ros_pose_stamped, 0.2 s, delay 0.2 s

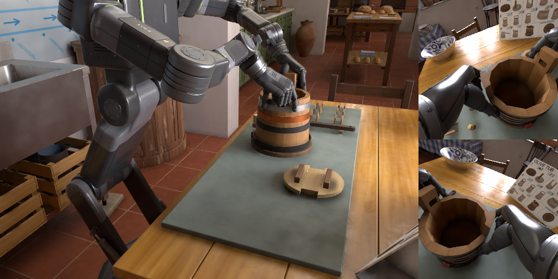R 417 111 972, -1 36 -93, 100 0 -1, 55, tips 11 -1 125, 13 92 127, 6 44 65, -10 42 58, -22 41 52. L 417 259 970, -2 -38 -93, -100 1 1, 61, tips 11 5 125, 14 -97 126, 6 -43 69, -10 -41 61, -21 -40 56. Base. Camera 634 -893 1315, -38 83 -41, 91 40 -2
right_pose: {position: {x: 0.4174, y: 0.1108, z: 0.9720}, orientation: {x: -0.696, y: -0.695, z: -0.125, w: 0.131}}
right_gripper: {position: 0.0547}
right_thumb: {thumb_x: 0.0114, thumb_y: -0.0015, thumb_z: 0.1255}
right_index: {index_x: 0.0134, index_y: 0.0921, index_z: 0.1265}
right_middle: {middle_x: 0.0062, middle_y: 0.0445, middle_z: 0.0649}
right_ring: {ring_x: -0.0096, ring_y: 0.0420, ring_z: 0.0577}
right_little: {little_x: -0.0219, little_y: 0.0411, little_z: 0.0521}
left_pose: {position: {x: 0.4173, y: 0.2587, z: 0.9699}, orientation: {x: 0.693, y: -0.695, z: 0.131, w: 0.141}}
left_gripper: {position: 0.0609}
left_thumb: {thumb_x: 0.0114, thumb_y: 0.0055, thumb_z: 0.1247}
left_index: {index_x: 0.0139, index_y: -0.0974, index_z: 0.1261}
left_middle: {middle_x: 0.0061, middle_y: -0.0434, middle_z: 0.0690}
left_ring: {ring_x: -0.0095, ring_y: -0.0408, ring_z: 0.0614}
left_little: {little_x: -0.0212, little_y: -0.0401, little_z: 0.0557}
base: {forward: 0.0000, left: 0.0000, turn_left: 0.000}

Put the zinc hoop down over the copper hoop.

right_pose: {position: {x: 0.4172, y: 0.1130, z: 0.9723}, orientation: {x: -0.694, y: -0.696, z: -0.126, w: 0.132}}
right_gripper: {position: 0.0753}
right_thumb: {thumb_x: 0.0160, thumb_y: -0.0156, thumb_z: 0.1216}
right_index: {index_x: 0.0149, index_y: 0.1062, index_z: 0.1234}
right_middle: {middle_x: 0.0063, middle_y: 0.0434, middle_z: 0.0742}
right_ring: {ring_x: -0.0096, ring_y: 0.0400, ring_z: 0.0657}
right_little: {little_x: -0.0214, little_y: 0.0399, little_z: 0.0585}
left_pose: {position: {x: 0.4171, y: 0.2560, z: 0.9704}, orientation: {x: 0.691, y: -0.696, z: 0.132, w: 0.143}}
left_gripper: {position: 0.0737}
left_thumb: {thumb_x: 0.0162, thumb_y: 0.0140, thumb_z: 0.1229}
left_index: {index_x: 0.0154, index_y: -0.1061, index_z: 0.1236}
left_middle: {middle_x: 0.0061, middle_y: -0.0435, middle_z: 0.0736}
left_ring: {ring_x: -0.0104, ring_y: -0.0399, ring_z: 0.0658}
left_little: {little_x: -0.0213, little_y: -0.0393, little_z: 0.0587}
